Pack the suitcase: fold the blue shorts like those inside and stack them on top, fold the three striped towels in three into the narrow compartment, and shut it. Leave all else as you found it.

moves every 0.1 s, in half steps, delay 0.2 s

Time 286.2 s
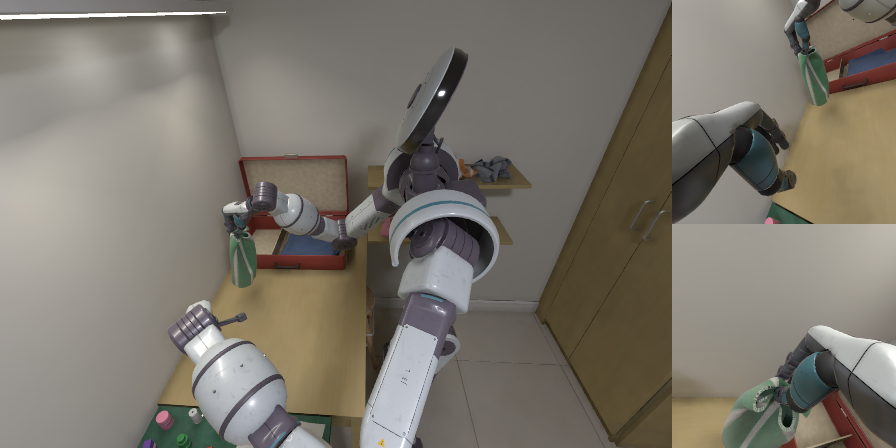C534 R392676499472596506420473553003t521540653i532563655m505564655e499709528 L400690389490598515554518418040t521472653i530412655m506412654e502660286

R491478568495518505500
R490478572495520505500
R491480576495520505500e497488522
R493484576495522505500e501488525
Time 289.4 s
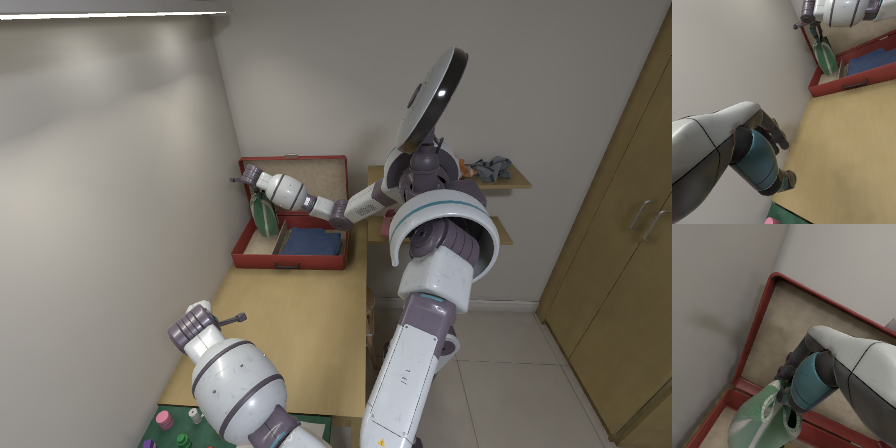C534 R392693608488595527509474596003t516540653i531562655m505565655e500697550 L401690389490598515554518418040t521472653i530412655m506412654e502660286

hold
hold
hold
hold
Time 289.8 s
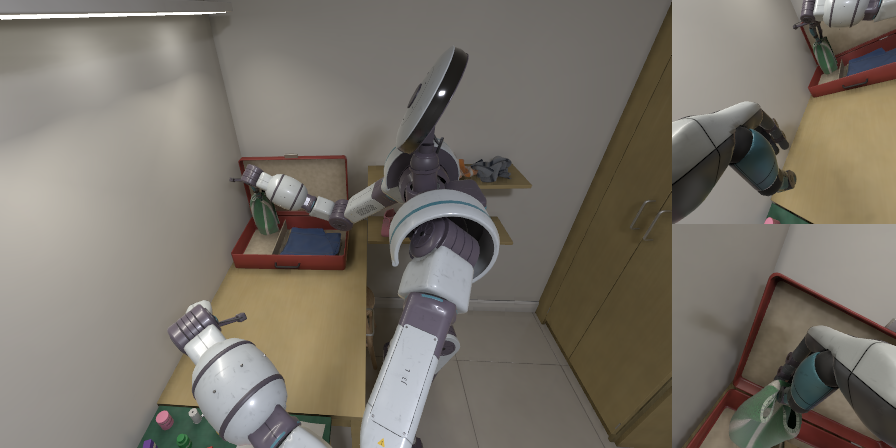C534 R392694608488595527509474596003t516540653i531562655m505565655e500697550 L400690389490598515554518418040t521472653i530412655m506412654e502660286

hold
hold
hold
hold
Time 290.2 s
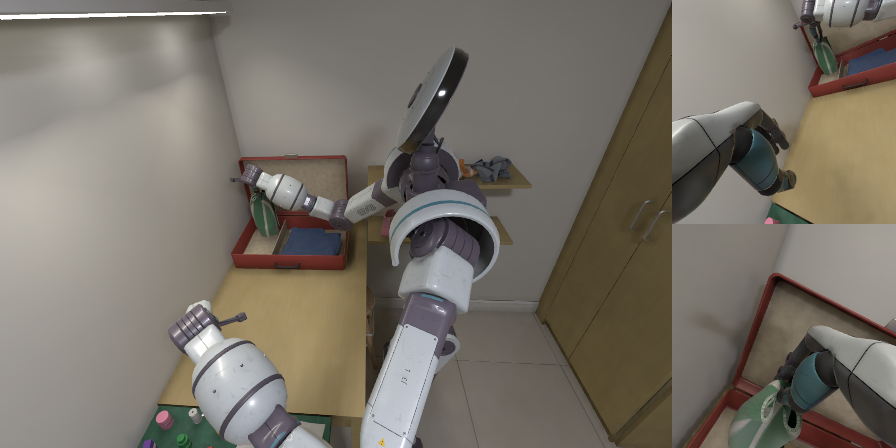C534 R392693608488595527509474596003t516540653i531562655m505565655e500697550 L400690389490598515554518418040t521472653i530412655m506412654e502660286

hold
hold
hold
hold
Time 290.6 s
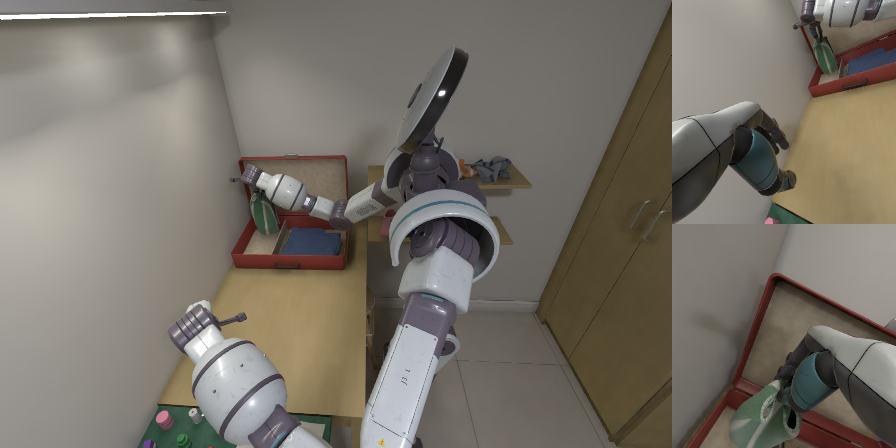C534 R392693608488595527509474596003t516540653i531562655m505565655e500697550 L400690389490598515554518418040t521472653i530412655m506412654e502660286

hold
hold
hold
hold
